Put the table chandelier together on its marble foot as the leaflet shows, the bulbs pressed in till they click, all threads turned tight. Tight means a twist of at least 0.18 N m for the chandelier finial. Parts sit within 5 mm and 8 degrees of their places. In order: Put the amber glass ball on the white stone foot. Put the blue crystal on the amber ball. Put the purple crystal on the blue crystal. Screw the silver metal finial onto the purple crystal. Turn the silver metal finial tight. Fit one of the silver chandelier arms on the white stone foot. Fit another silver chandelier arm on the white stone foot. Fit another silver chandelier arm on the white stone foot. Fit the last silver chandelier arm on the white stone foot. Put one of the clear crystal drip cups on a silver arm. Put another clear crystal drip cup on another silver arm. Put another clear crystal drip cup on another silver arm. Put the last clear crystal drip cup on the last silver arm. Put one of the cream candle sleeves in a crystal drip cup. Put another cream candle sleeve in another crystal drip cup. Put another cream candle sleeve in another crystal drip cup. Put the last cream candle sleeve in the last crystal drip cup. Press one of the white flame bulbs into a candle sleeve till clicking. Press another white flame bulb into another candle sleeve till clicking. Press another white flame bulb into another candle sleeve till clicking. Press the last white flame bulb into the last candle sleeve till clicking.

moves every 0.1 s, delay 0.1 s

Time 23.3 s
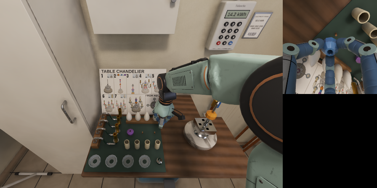C541 R536623341500600500403501474025t500480646i518510646m482510646e552519267 E500541

R535456499
R536457499
R536458499
R538458498
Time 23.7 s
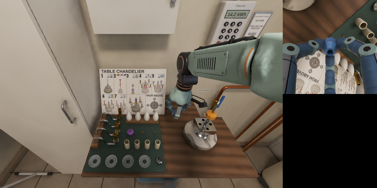C541 R551604340500600500403500474025t500480646i518510646m482510646e556515258 E500541

R539459499
R540461499500500500500
R540462499
R541463498
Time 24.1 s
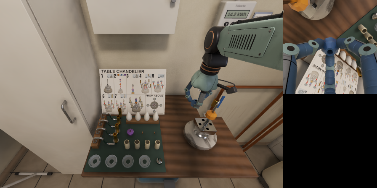C541 R569587339500600500403500475025t500480646i518510646m482510646e559514254 E500541

R541464498
R536472499
R528482500
R521490500
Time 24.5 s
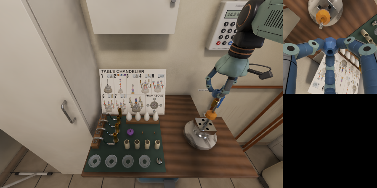C541 R584574339500600500403500475025t500480646i518510646m482510646e561514255 E500541

R515496499
R509501499
R504504500
R501504501
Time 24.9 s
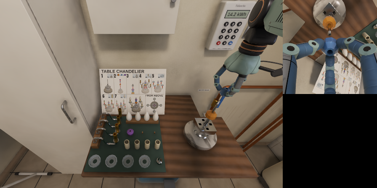C541 R589574338500600500403500475025t500480646i518510646m482510646e562515256 E500541

hold
R500501500
hold
hold
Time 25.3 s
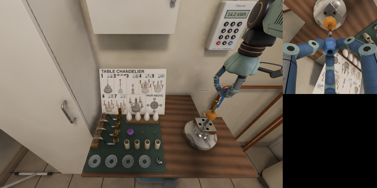C541 R589575338500600500403500475025t500480646i518510646m482510646e562515256 E500541

hold
R499506500499500499500
R499513500
R500516500
R500515500i479489488
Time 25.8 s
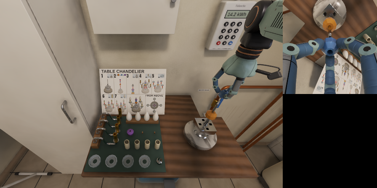C541 R588578338501600499403501475025t500480646i518510646m482510646e562515257 E500541

R500513500
R500510500
R500506500
hold
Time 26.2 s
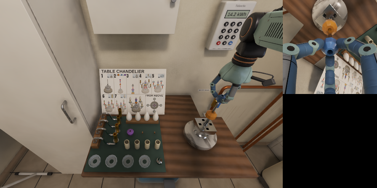C541 R588583338501600499403501475025t500480646i518511646m482510646e562515257 E500541

hold
hold
R500509500
R500519500
R500526500
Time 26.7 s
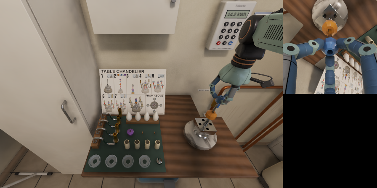C541 R588586338501600499403501475025t500480646i518511646m482510646e562515257 E500541

R500529500
R500526500
R500521500t500512495i484491492m515492493
R500512500t500504499i494497498m505497498
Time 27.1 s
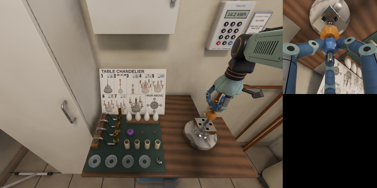C541 R588597338501600499403501474025t500480646i518511646m482510646e563516259 E500541

Rt500499500i501500500m499500500
Rt500497500i503501500m497501500
Rt500495500i504502500m496502500
Rt500493500i506504500m494503500
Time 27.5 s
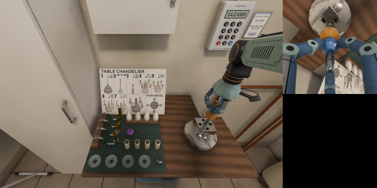C541 R588600338501600499403501474030t500478646i520512647m480511647e563516259 E500541

Ri505503500
Rt500497500m497502500
R500498500i501500500
R500490500
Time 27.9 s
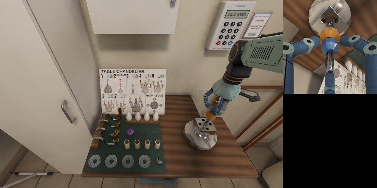C541 R588600338501600499403501474041t500472647i525515647m475514647e563516259 E500541

R499482501t500495500i504502500m496503500
R494483506
R486489512
R475498519499501500500
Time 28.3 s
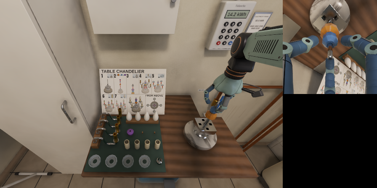C541 R586594340501600499403501474049t500467647i528516647m472516647e562516260 E500541

R465504525500502500500
R458508526500503500500
R455511524500503500500
R454513521501503501500
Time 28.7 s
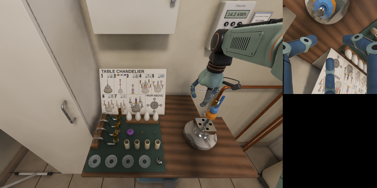C541 R571595351502600498403502478051t500467647i529517647m471517647e560520268 E500541

R453514517501503501500
R452515512500504501500
R451516509501504501500
R451517506501504501500
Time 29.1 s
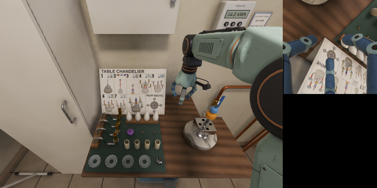C541 R553601357502600499402501482051t500467647i529517647m471517647e556523273 E500541

R451518502500504501500
R452519499500504501500
R453520495501504501500
R453522491501503500500
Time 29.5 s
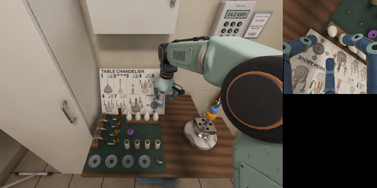C541 R529610359501600499401501489051t500467647i529517647m471517647e547526278 E500541

R455522488500503500500
R457523486500504501500
R458526484500504501500
R461528481500503501500
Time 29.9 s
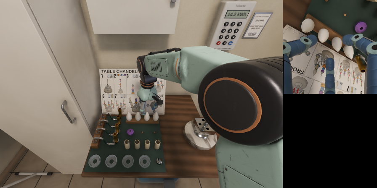C541 R509620353501600500400501495051t500467647i529517647m471517647e540529279 E500541

R464530480501503501500
R469535480
R474537482500502501500
R483532487
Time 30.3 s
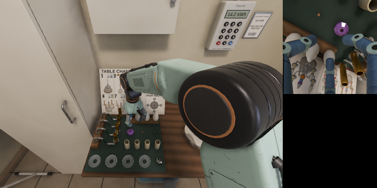C541 R494634345501600501400501498051t500467647i529517647m471517647e533532281 E500541

R492523494500501501500
R498514497
R500506499
R500502500
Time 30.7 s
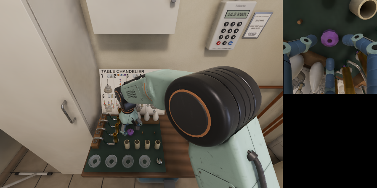C541 R491643342500600500400500500051t500467647i529517647m471517647e531534282 E500541

hold
hold
R501508501
R501516501
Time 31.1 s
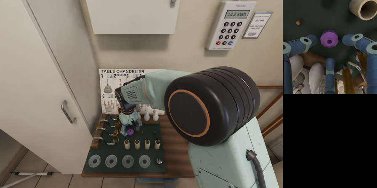C541 R491644342500600500400500500051t500467647i529517647m471517647e530534283 E500541

R500519500
R500517500
R500510500
R500503500
